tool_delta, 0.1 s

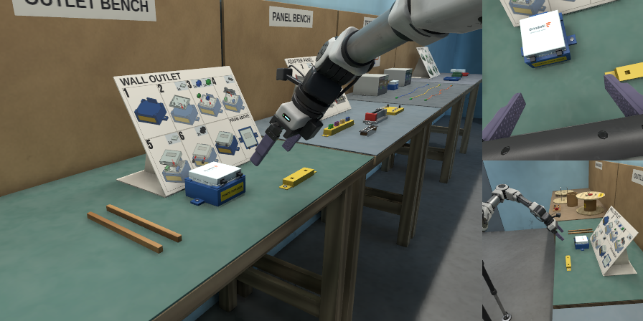R 64 217 723, -46 82 35, 61 0 80, 110. Base. Camera 1139, 0 31 95, 100 1 0

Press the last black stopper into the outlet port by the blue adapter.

done
